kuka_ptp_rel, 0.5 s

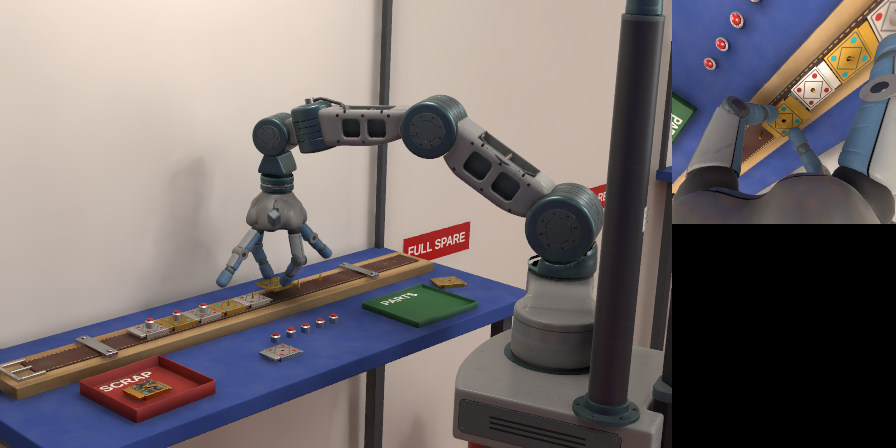R joints 73 -80 51 54 1 75 23, 617 -101 62, 0 0 -100, 96 -29 0, 25, tips 0 -23 155, 126 0 136, 0 21 155, -126 0 136. Torso joints 554. Base. Camera -378 1567 703, 45 -85 -27, -88 -47 2

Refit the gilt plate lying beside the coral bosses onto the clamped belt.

PTP_REL {A1 0.34, A2 -0.33, A3 1.21, A4 0.86, A5 -0.09, A6 -2.07, A7 0.08}
GRIP(10.3)
